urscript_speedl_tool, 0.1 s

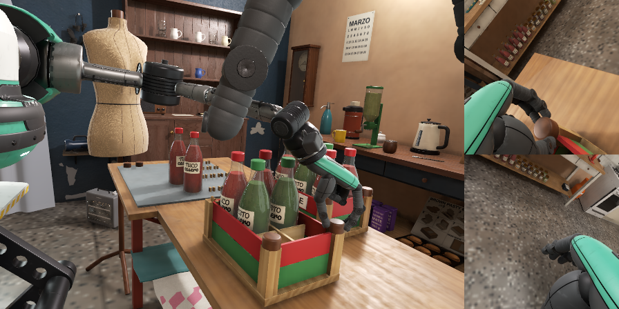R 56 8 121, -1 100 1, 100 1 -4, 96, tips 15 -12 123, 21 106 124, 4 106 125, -13 107 122, -28 104 102. L 219 240 552, 1 100 0, -100 1 1, 24, tips 16 -29 124, 24 -67 125, 7 -69 125, -10 -43 56, -22 -42 51. Base. Camera 368, 1 21 98, 100 -6 0

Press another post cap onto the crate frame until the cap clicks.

speedl(in_tool([0.000, 0.000, 0.000, 0.00, 0.00, 0.00]), a=5) # right
rq_move(0) # right
set_thumb([0.000, 0.000, 0.000]) # right
set_index([0.000, 0.000, 0.000]) # right
set_middle([0.000, 0.000, 0.000]) # right
set_ring([0.000, 0.000, 0.000]) # right
set_little([0.000, 0.000, 0.000]) # right
speedl(in_tool([-0.001, -0.001, -0.003, 0.00, 0.00, 0.00]), a=5) # left
rq_move(228) # left
set_thumb([-0.015, 0.150, 0.060]) # left
set_index([0.010, -0.071, 0.020]) # left
set_middle([0.004, -0.085, 0.030]) # left
set_ring([0.000, 0.000, 0.000]) # left
set_little([0.000, 0.000, 0.000]) # left
set_base([0.000, 0.000, 0.00])
